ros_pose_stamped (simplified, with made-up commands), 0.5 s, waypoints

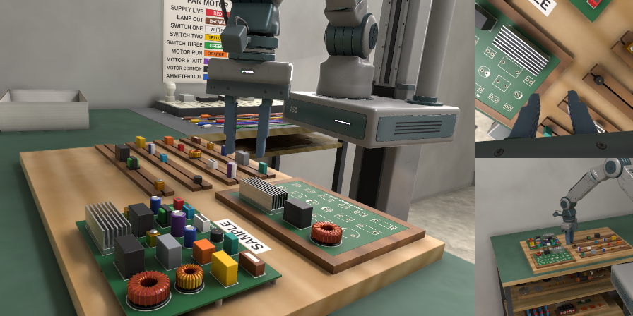R 536 331 91, 1 0 -100, 79 -62 1, 33. Camera 784 785 216, -45 -86 -26, -89 45 6
pose: {position: {x: 0.5361, y: 0.3312, z: 0.0912}, orientation: {x: 0.899, y: 0.438, z: 0.002, w: 0.002}}
gripper: {position: 0.0329}

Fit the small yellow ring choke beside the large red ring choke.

pose: {position: {x: 0.5421, y: 0.2043, z: 0.0901}, orientation: {x: 0.990, y: 0.141, z: -0.001, w: 0.003}}
